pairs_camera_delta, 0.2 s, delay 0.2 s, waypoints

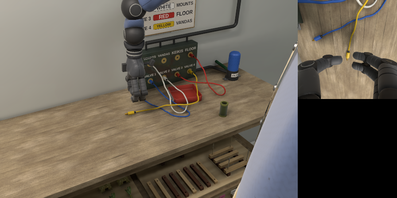R -58 -9 1121, -2 86 50, 36 47 -80, 25, tips 0 -24 159, 15 23 160, -15 23 160. Camera 650, -3 -86 -52

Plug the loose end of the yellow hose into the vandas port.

position x=-8 y=+22 z=+6 rotation rx=+0.1 ry=-1.9 rz=-0.7 grip=+1 thumb thumb_x=+0 thumb_y=+0 thumb_z=+0 index index_x=+0 index_y=+0 index_z=+0 middle middle_x=+0 middle_y=+0 middle_z=+0
